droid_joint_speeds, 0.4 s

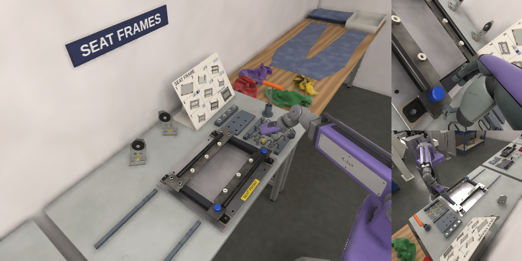R joints 32 83 21 32 -60 -63, 578 -216 104, 3 -3 -100, 94 33 1, 48, tips 15 16 121, 24 79 123, 6 79 123, -8 31 78, -18 32 70. Torso joints 716. Base. Camera 271 643 999, 48 -56 -68, -79 -62 -4

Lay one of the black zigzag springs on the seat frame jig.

[-0.01, -0.11, 0.099, -0.50, 0.49, 0.71, 0.13, 0.000, -0.033, 0.001, 0.000, 0.031, -0.002, 0.000, 0.031, 0.000, 0.000, 0.000, 0.000, 0.000, 0.000, 0.000, 0.000, 0.000, 0.000, 0.000]
